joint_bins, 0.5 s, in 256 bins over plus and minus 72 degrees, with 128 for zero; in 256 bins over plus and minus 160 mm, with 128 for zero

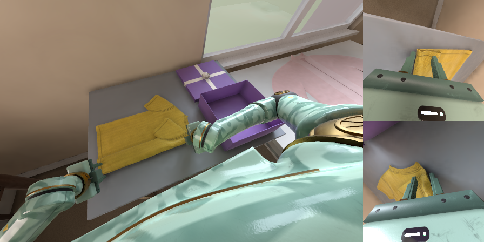R joints 51 46 -89 141 60 -120 45, 326 -166 28, 42 -4 -91, -90 6 -42, 33. L joints 10 50 -38 141 52 -106 -2, 348 224 28, 43 -3 -90, 90 -5 43, 41. Torso joints 311. Base. Head -25 58. Camera 139 -29 533, 48 -22 -85, -42 -91 0

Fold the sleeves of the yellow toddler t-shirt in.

145 128 140 130 175 121 130 92 151 126 129 132 181 89 154 94 128 128 128 128 128 128
